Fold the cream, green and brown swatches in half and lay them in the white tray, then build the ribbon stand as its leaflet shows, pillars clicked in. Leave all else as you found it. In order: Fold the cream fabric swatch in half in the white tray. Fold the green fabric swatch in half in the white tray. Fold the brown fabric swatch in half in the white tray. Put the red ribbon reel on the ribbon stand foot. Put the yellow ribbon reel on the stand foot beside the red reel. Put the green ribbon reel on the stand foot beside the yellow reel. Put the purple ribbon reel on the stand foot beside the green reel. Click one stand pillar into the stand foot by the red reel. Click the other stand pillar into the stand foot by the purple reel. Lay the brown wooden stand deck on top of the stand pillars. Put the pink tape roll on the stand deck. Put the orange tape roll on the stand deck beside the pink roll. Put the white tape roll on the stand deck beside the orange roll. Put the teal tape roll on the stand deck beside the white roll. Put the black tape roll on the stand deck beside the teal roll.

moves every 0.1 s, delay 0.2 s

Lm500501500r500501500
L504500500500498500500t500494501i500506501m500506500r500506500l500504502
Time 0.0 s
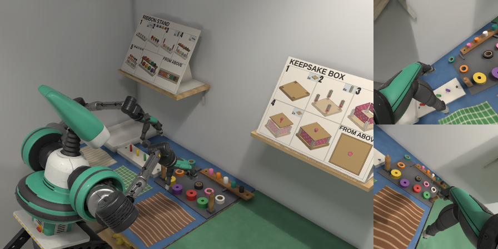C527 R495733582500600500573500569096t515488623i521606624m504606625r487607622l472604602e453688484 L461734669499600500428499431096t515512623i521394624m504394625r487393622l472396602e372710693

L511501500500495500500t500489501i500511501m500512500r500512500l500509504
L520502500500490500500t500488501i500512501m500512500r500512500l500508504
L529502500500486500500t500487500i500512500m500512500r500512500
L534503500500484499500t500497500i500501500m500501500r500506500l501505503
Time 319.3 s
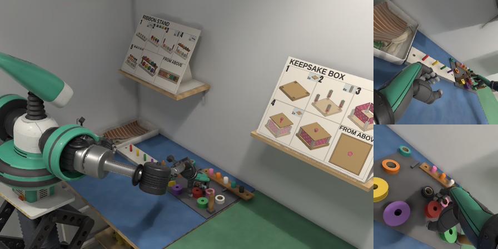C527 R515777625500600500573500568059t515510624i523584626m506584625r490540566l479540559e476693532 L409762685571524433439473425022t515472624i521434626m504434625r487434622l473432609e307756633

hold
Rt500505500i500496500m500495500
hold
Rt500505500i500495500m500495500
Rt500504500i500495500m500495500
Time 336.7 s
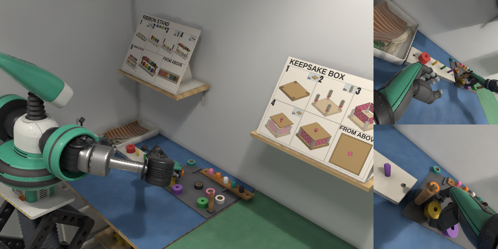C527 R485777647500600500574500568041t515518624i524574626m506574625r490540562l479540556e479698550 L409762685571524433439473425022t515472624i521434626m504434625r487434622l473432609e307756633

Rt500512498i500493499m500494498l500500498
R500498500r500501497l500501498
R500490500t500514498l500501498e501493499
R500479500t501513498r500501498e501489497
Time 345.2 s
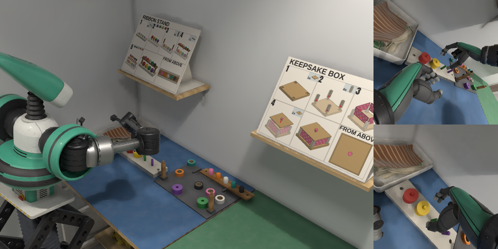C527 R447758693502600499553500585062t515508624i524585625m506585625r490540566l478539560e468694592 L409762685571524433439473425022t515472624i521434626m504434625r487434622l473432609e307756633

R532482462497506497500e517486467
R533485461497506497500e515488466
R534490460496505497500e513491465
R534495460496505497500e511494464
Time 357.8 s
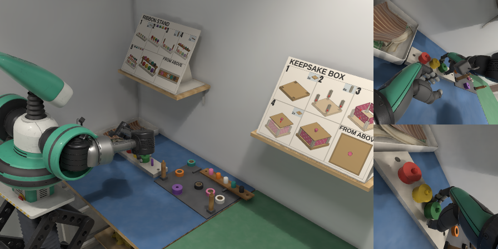C527 R451772690529594483552500585054t515511624i524581626m506580626r490542558l478541552e459700602 L409762685571524433439473425022t515472624i521434626m504434625r487434622l473432609e307755633

Rr500500503
Rr500500502l500500502
Rr500500502
hold
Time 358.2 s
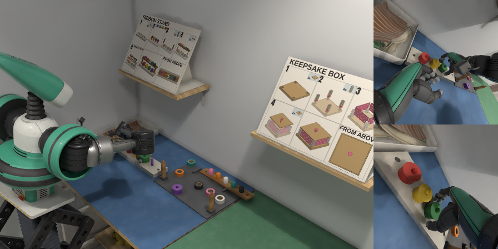C527 R451772690529594483552500585059t515510624i524583626m507583625r490541564l478539558e459700602 L409762685571524433439473425022t515472624i521434626m504434625r487434622l473432609e307755633

Rr500500502l500500502
Rr500499501
Rl501500501
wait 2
R500489500t500499500i500502500m500502500
R501477498
R507466492500502501500
R514463483500503503500
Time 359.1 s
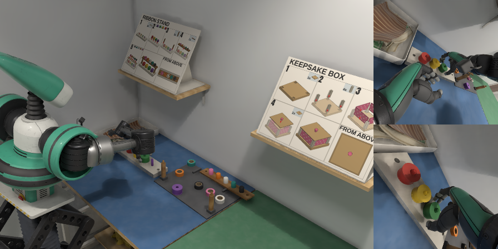C527 R451768690528594483552500585060t515509624i524585626m507584625r490540566l479539559e460698602 L409762685571524433439473425022t515472624i521434626m504434625r487434622l473432609e307755633

R523464474501505505500e526480471
R529469467501506506500e528482463
R532473463501507506500e526485458
R532476461502506506500e523489454
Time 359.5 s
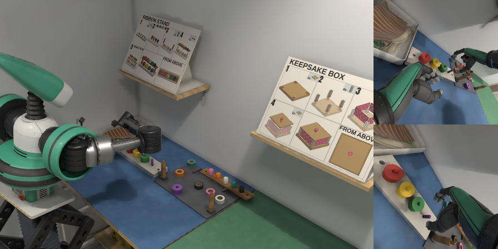C527 R459754680522596483557502582061t515509624i524585626m507585625r490540566l479539559e469691591 L409762685571524433439473426022t515472624i521434626m504434625r487434622l473432609e307756633

R533484459503506506500e521493449
R533494456504506505500e518498444
R533498455505506504500e513500443
R533498455506506504500e508499441
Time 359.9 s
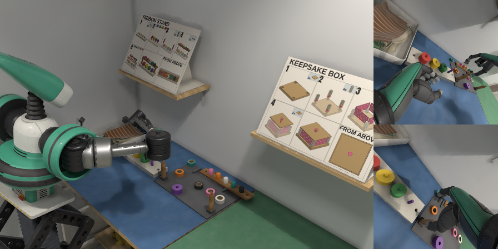C527 R471748664513598486564503577061t515509624i524585626m507585625r490540566l479539559e478688570 L409762685571524433439473425022t515472624i521434626m504434625r487434622l473432609e307756633

R532502454505506505500e503500442
R531507455505505505500e499500443
R529514456505505505500
R527521459505505505500
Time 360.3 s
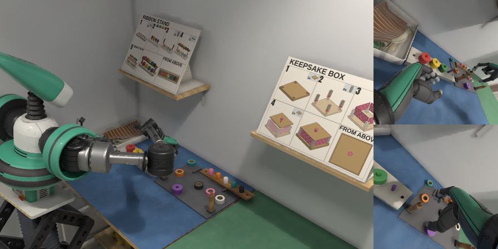C527 R484749646506600494569501572061t515509624i524585626m507585625r490540566l479539559e480688547 L409762685571524433439473425022t515472624i521434626m504434625r487434622l473432609e307755633

R521529467504505504500
R514536476503503503500
R506536487
R502529495
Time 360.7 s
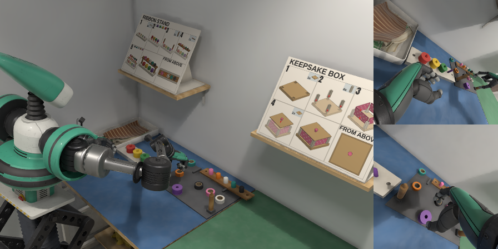C527 R492760632500600500573501568061t515509624i524585626m507585625r490540566l479539559e477690532 L409762685571524433439473425022t515472624i521434626m504434625r487434622l473432609e307756633

R500517500
hold
hold
hold
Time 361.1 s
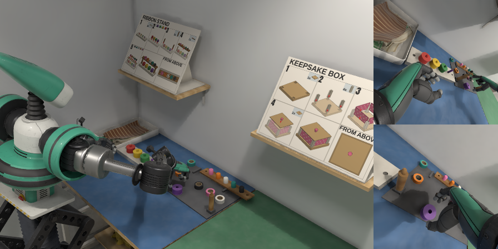C527 R493769631499600500573501568061t515509624i524585626m507585625r490540566l479539559e476692532 L409762685571524433439473425022t515472624i521434626m504434625r487434622l473432609e307756633

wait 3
R500499501
hold
R500499500
hold
hold
R500503500
R500506500
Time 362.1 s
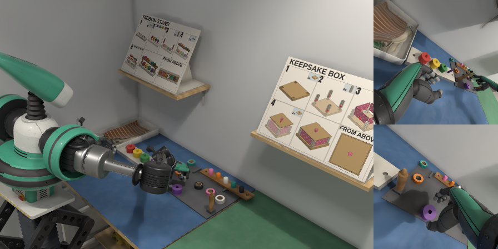C527 R493768631499600500573500568061t515509624i524585626m507585625r490540566l479539559e476692532 L409762685571524433439473425022t515472624i521434626m504434625r487434622l473432609e307756633

R500510500
R500512500
R499514499
R500513499
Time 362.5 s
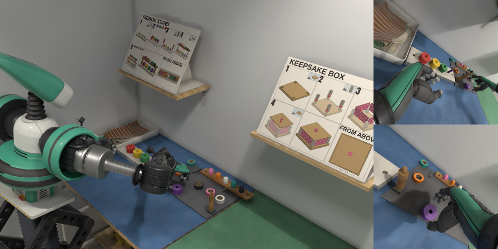C527 R493771631499600500573500568061t515509624i524585626m507585625r490540566l479539559e477694533 L409762685571524433439473425022t515472624i521434626m504434625r487434622l473432609e307756633

R500510500
R500508500
hold
hold
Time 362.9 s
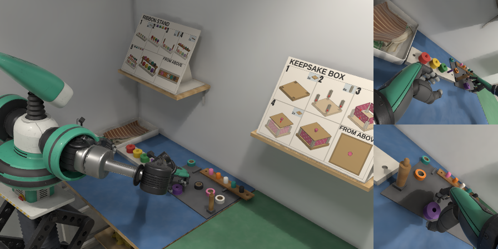C527 R493776631499600500573501568061t515509624i524585626m507585625r490540566l479539559e477695534 L409762685571524433439473425022t515472624i521434626m504434625r487434622l473432609e307756633

hold
Rt500503500i500498500m500497500
Rt500505500i500495500m500495500
Rm500495500
Rt500504500i500495500m500495500
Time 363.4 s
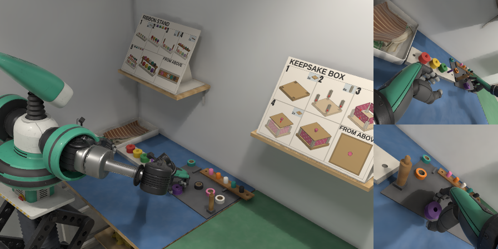C527 R493777631499600500573500568057t515511624i524583626m506583625r490540566l479539559e477695534 L409762685571524433439473425022t515472624i521434626m504434625r487434622l473432609e307756633

Rt500504500i500495500m500495500
Rt500504500i500495500m500495500
Rt499504500i500494500m500495500
Rt499504500i500494500m500495500
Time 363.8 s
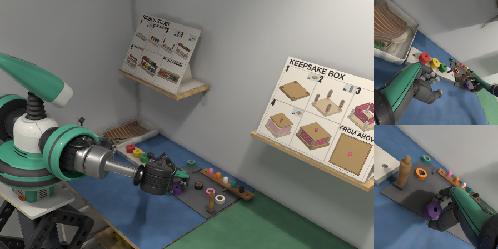C527 R493777631499600500573500568046t516516624i524577626m506576625r490540566l479539559e477695534 L409762685571524433439473425022t515472624i521434626m504434625r487434622l473432609e307756633

Rt500499500i500494500m500499500
Rt500504499i499498499m500498499
R500500500t501511498i499496499m500495498r500501498l500500499
Rt502519497i499494499m500492498r500500497l500500497
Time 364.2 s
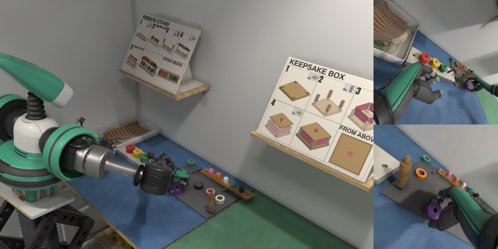C527 R493777631499600500573500568043t515515625i524572626m506574626r490540566l479539559e477695534 L409762685571524433439473425022t515472624i521434626m504434625r487434622l473432609e307756633

Rt502519497i499492499
Ri499491498m499491498r500500497
Rm499490497r500500497l501501498
Rl501501498
